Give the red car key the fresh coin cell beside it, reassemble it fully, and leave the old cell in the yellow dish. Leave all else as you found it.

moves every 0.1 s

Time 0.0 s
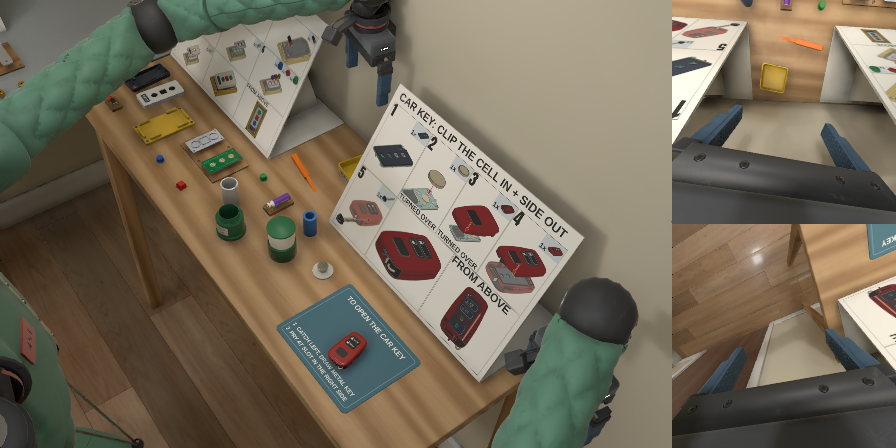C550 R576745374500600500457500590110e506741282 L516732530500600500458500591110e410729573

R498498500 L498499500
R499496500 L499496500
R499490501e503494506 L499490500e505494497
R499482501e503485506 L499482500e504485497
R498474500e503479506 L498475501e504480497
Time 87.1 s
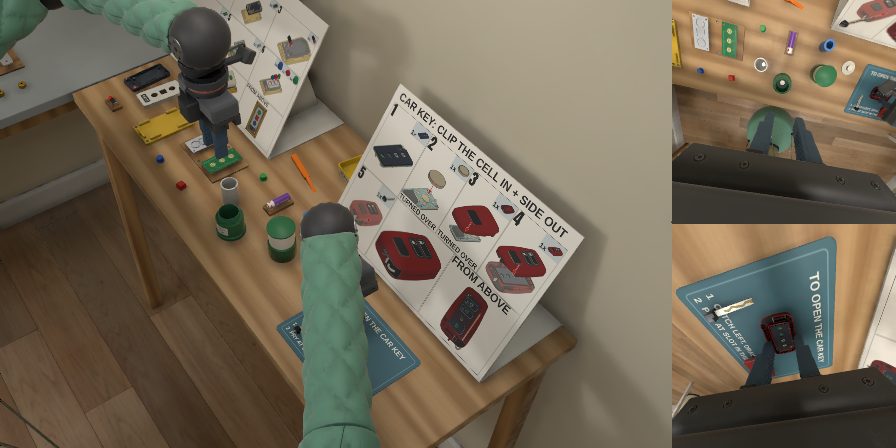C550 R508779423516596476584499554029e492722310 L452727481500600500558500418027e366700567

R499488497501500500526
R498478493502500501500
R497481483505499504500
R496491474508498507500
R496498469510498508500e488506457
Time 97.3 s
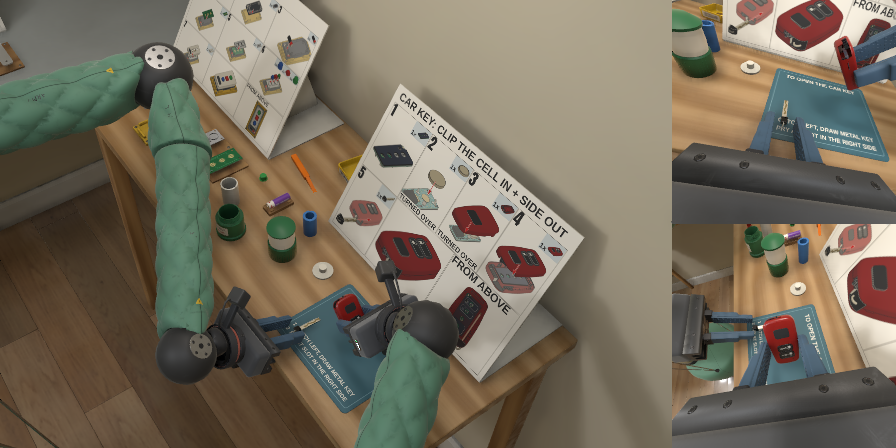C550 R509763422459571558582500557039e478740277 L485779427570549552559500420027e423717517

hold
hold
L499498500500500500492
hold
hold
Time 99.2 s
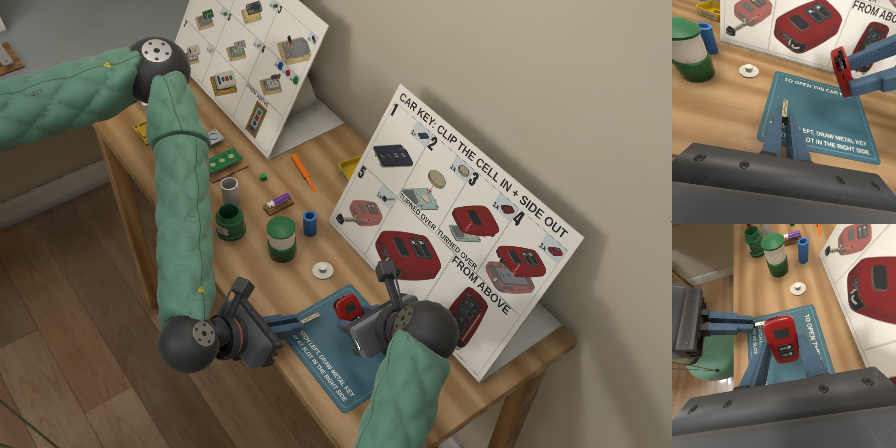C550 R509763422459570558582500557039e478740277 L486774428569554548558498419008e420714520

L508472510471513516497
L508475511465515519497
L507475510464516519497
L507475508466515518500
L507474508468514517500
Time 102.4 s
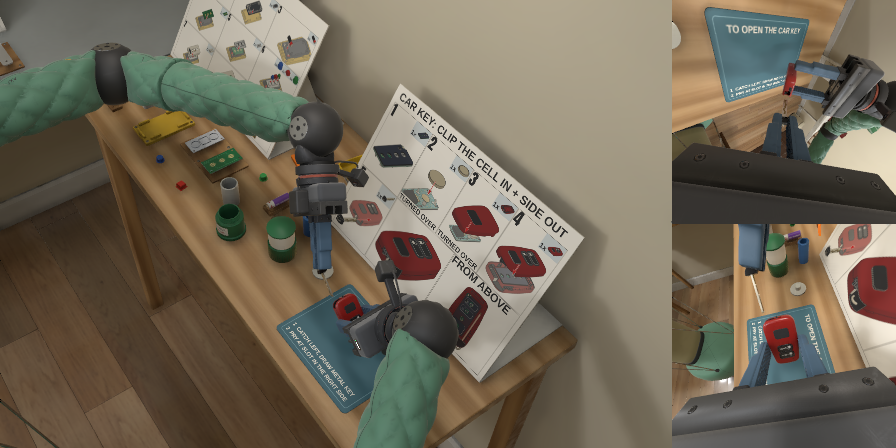C550 R509763422459571558582500557039e478740276 L496747434505565424541429442008e393739546

L500501498501499499500e503500497
L501502497e504500496
L501502497e505502495
L501503497
L502503497
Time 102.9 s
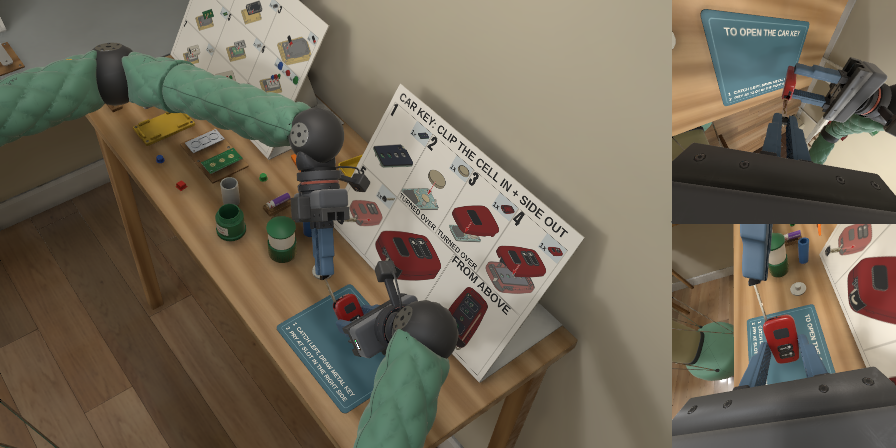C550 R509763422459571558582500557039e478740276 L498749433506566425541430442008e393739546

L501502497
L501502496
L501503497
L501503497
L501503497500499500500
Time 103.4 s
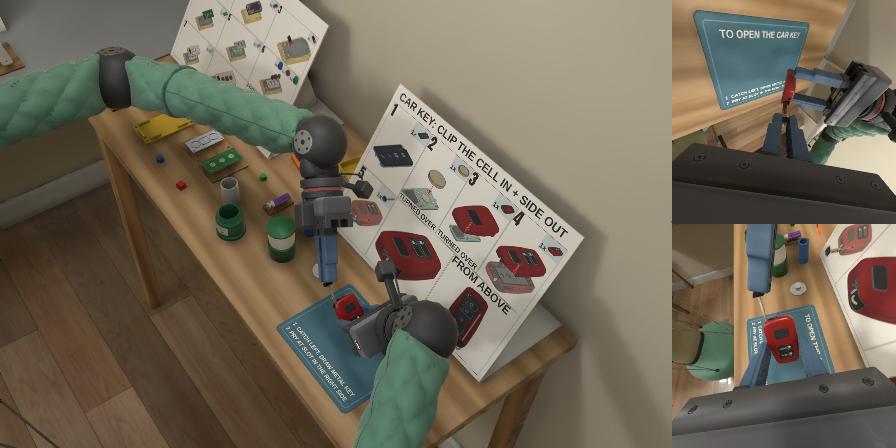C550 R509763422459571558582500558039e478740276 L499751431506566425541430442008e395740544

L501502497
L501503497
L501503497
L501503497
L501502497
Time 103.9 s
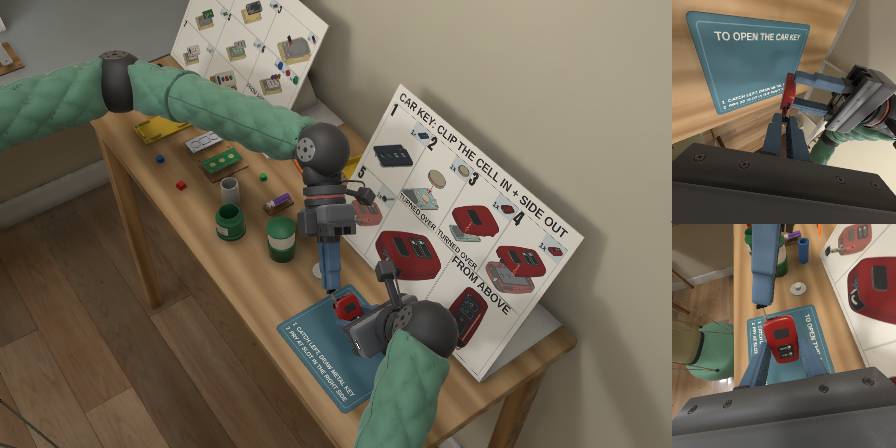C550 R509763422459571558582500557039e478740276 L500754429507566425541430442008e396741543

L501502497
L501502497
L501501497
hold
hold
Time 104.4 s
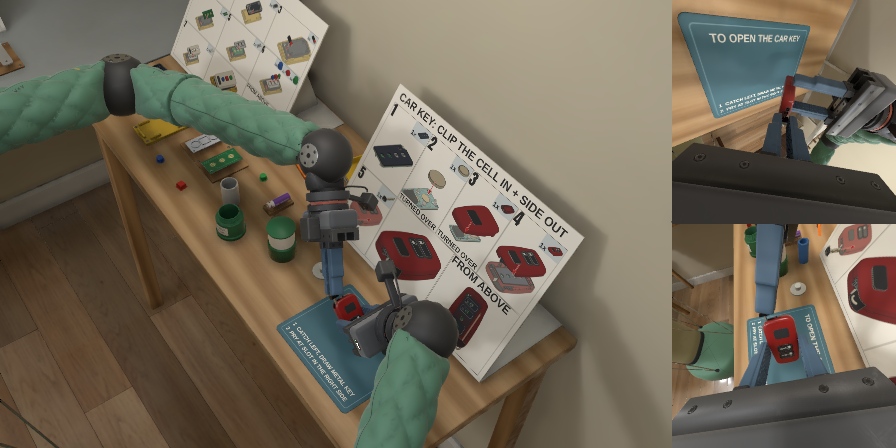C550 R509763422459571558582500557039e478740276 L501755428507566425541430442008e397742542

hold
L498499501500500499507
hold
hold
L499498500
hold
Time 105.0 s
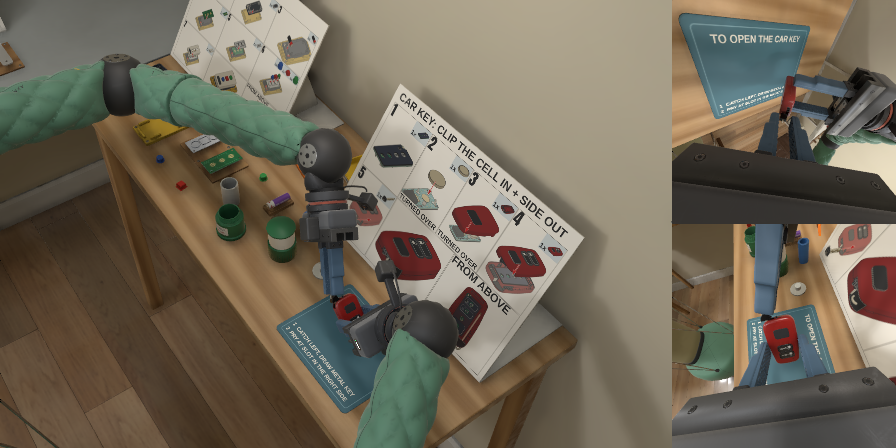C550 R509763422459571558582500557039e478740276 L501755428507566425541429442015e396742542

L497496502502497498500
L494494503504493495500e493492509
L493493505505491493500e490489512
L493494505504491493493e491492510
L495496503502495495500
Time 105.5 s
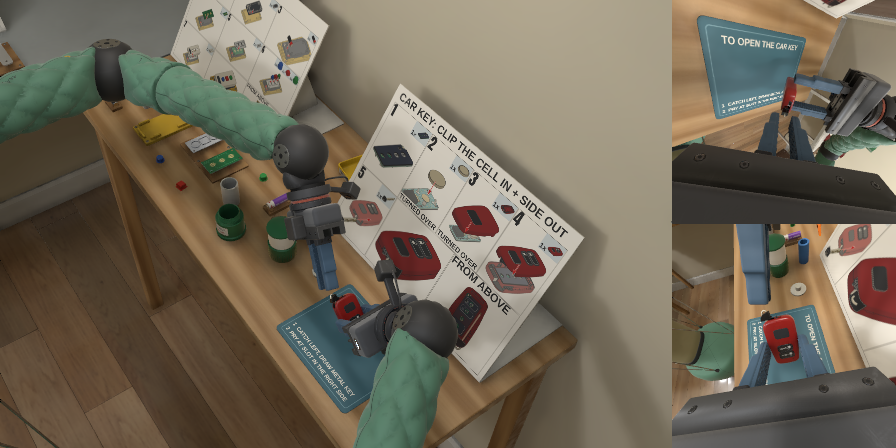C550 R508763422459571558582500557039e478739276 L499753429522569431541429443007e392738547

L498497502501498498500
L499498500500500500497
L499498500500500500500
L498499500
hold
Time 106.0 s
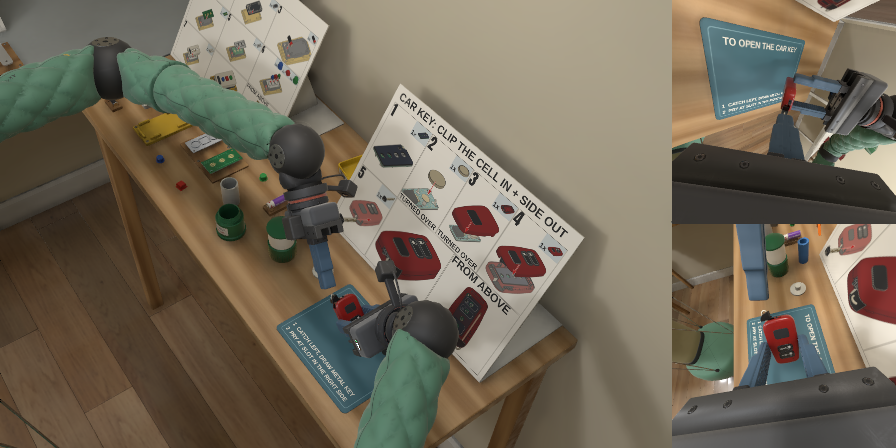C550 R509763422459571558582500557039e478740276 L499753430523569431541429443000e391737548

hold
hold
L500499500
L500501498
L500502497
L500503497
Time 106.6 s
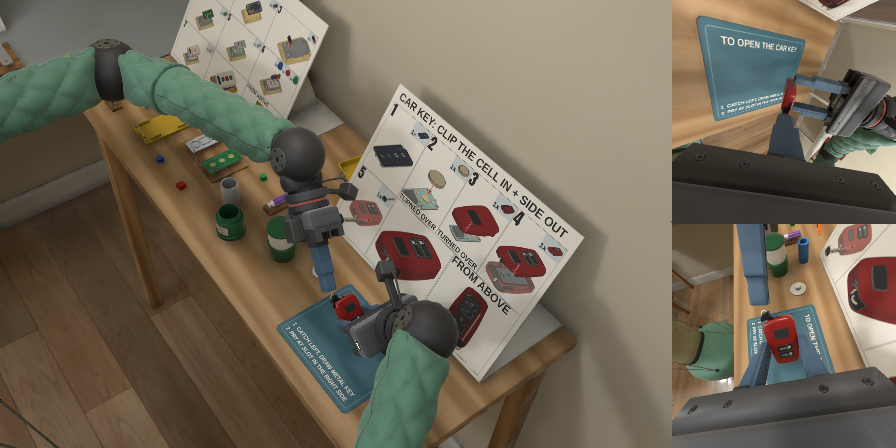C550 R509763422459571558582500557039e478740276 L499754429523569431541429443000e392738547

L500502498
L500501498
L501499498
L501498499
L501498499
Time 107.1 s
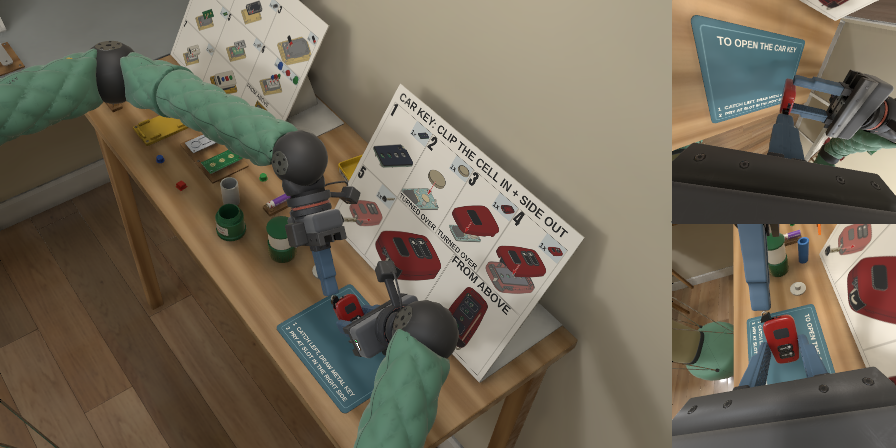C550 R509763422459571558582500557039e478740276 L500755428523569431541429443000e393738546

L501498499
L501498499
L500499498
L500501498
L500502498
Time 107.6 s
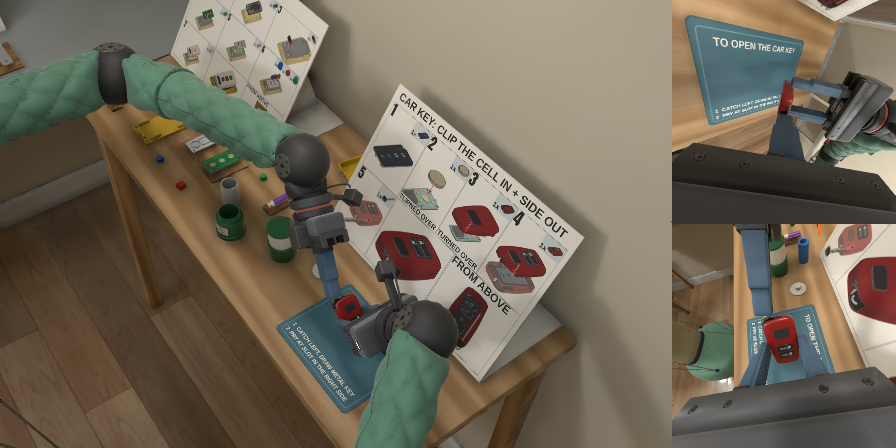C550 R509763422459571558582500557039e478740276 L501755427523569431541429443000e394738545

L500502498
L500502497
L500502497
hold
hold
hold
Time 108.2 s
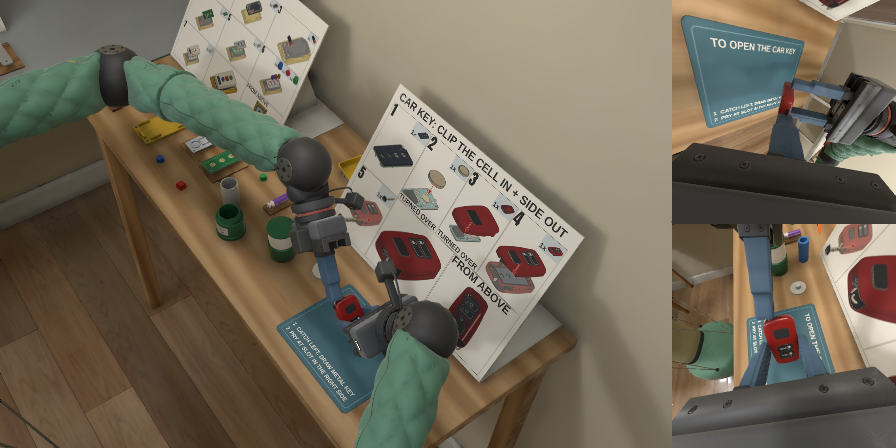C550 R509763422459571557582500558039e478739276 L502756426523569431541429443000e395739545

L493492506
R498498501500499499500 L488483514500500500540e492492509
R496501500500488493500 L482477522
R495504498499475487500 L478474528
R495506497498465482500 L470472535
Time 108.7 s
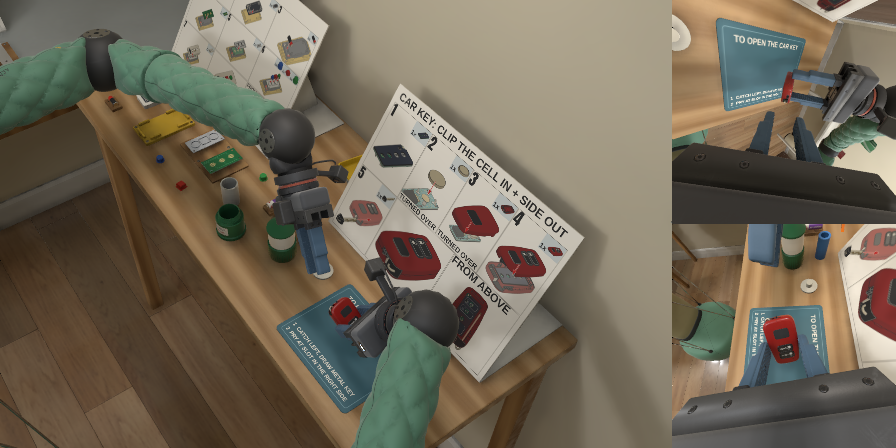C550 R508765421456576547565491575039e479740280 L494747436523569432541429443038e388735551

R496507497498461479500 L466467541e466489526
R497507496498459477500e513492529 L463466543e464487526
R498507496498458477500e512490527 L462465542e462488525
R499506496498459478500 L467470536e466491520
R499506496498459478500 L474475530
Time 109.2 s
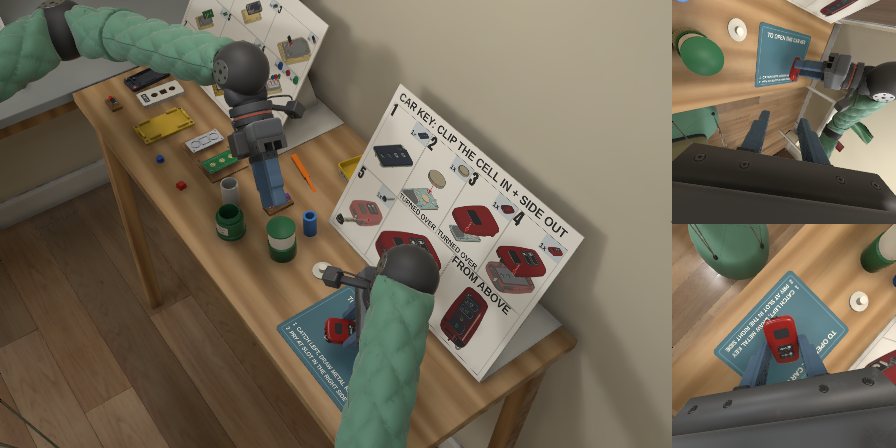C550 R507769419465592518500481598039e485735291 L478733455524569432541429443040e367728565

R500506497498459477500 L485485517
R501506498498460478500 L494494506
R501506499498464481500
R501507499499471485500e502496504
R500508499500482490500e501498503
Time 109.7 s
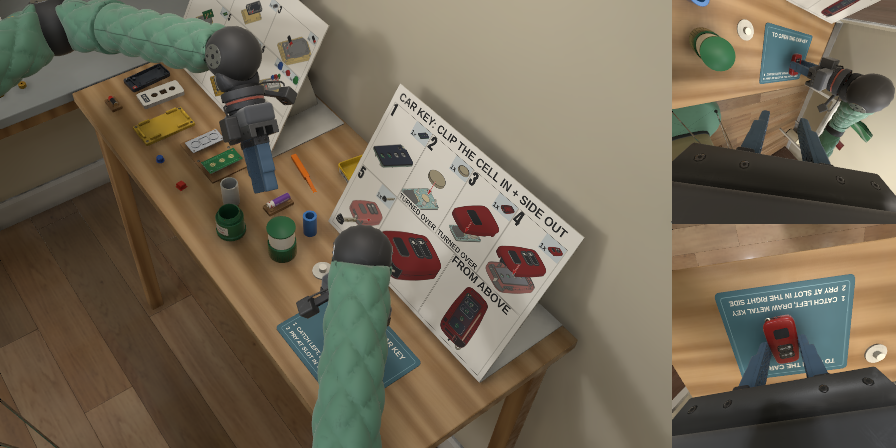C550 R508774419497600500432497573039e487731295 L474729460523569431541429443040e363726567

R499511499500491494500
R499512499
R499512500
R499507500
hold
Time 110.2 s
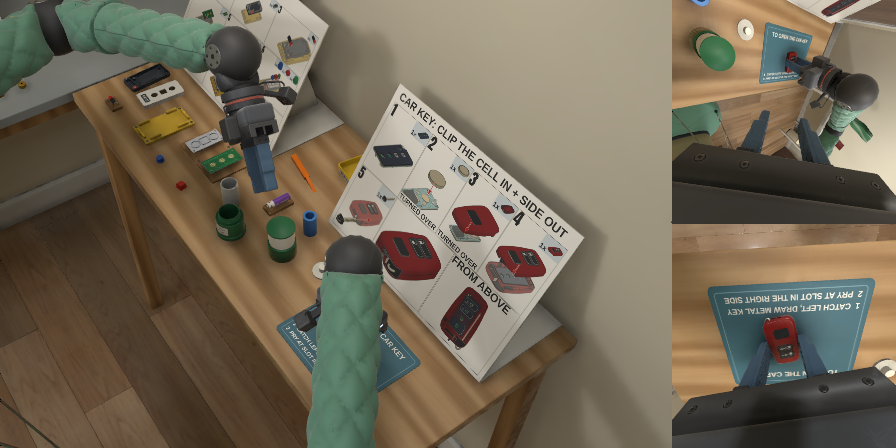C550 R508779419500600500429500570039e486733294 L474729459523569431541429442040e363726567

R499499500500500500500
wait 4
L499499499
hold
hold
hold
R499499500500500500519
hold
hold
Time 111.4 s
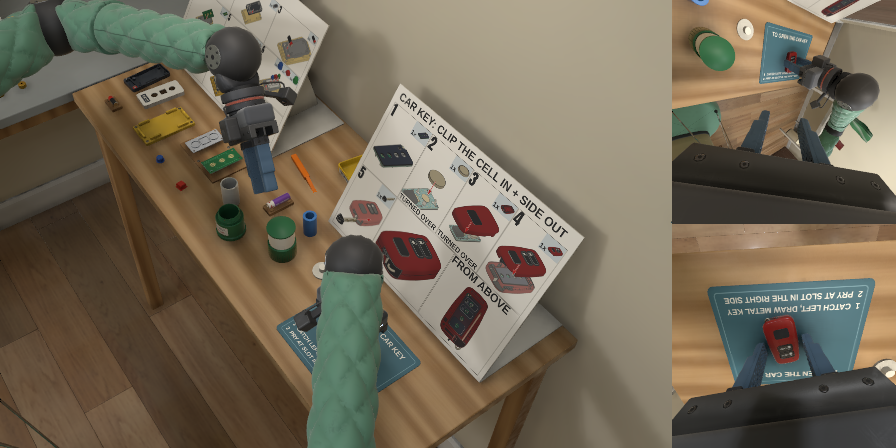C550 R508779419500600500429500570059e486733294 L474729459523569431541429442040e363726567

hold
hold
hold
R500490499
R500475499
R499457500
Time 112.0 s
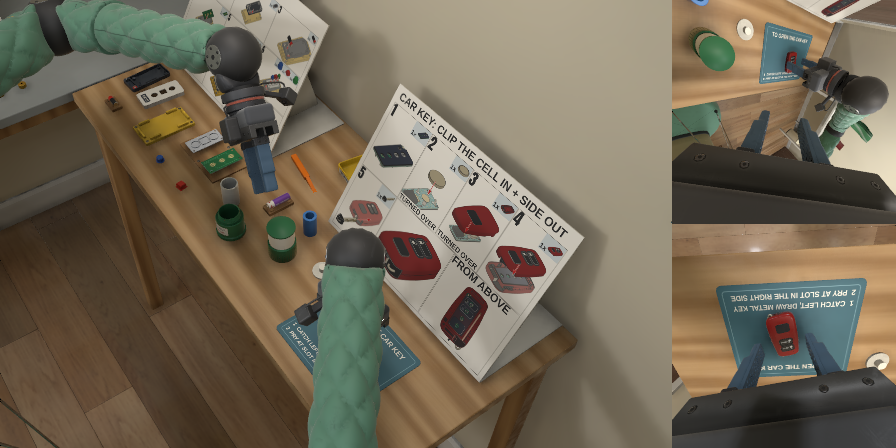C550 R508773418500600500429500570058e487731294 L474729459523569431541429442040e363726567

R498445500e506478508
R499442501
R499448500
R499465500
R499482500
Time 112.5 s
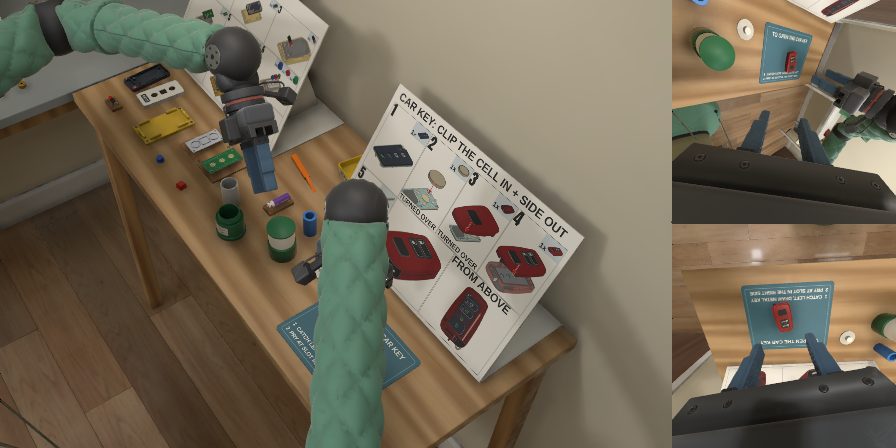C550 R508749419500600500429500570058e489721296 L474729459523569431541429443040e363726567

hold
hold
hold
hold
hold
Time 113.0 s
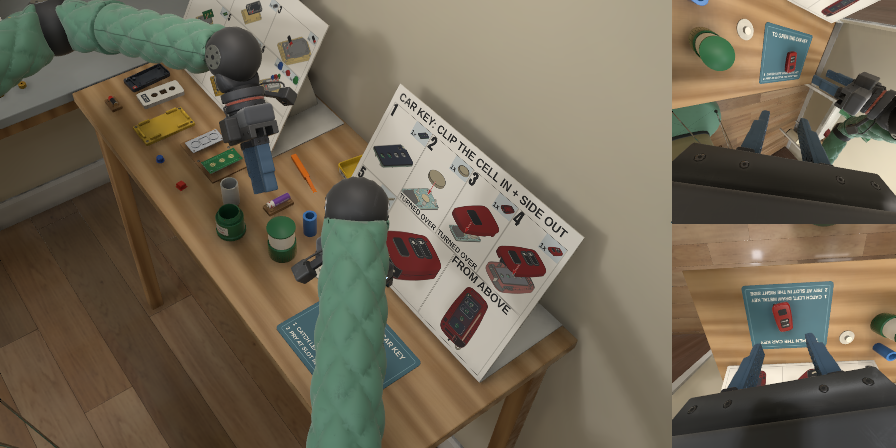C550 R508749419500600500429500570058e489720297 L474729459523569431541429442040e363726567

hold
hold
hold
hold
hold
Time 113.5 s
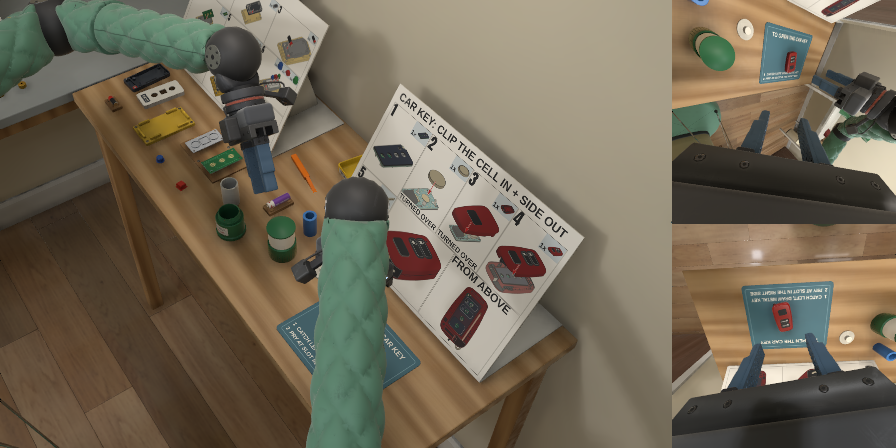C550 R508749419500600500429500570058e489720297 L474729459523569431541429442040e363726567

done
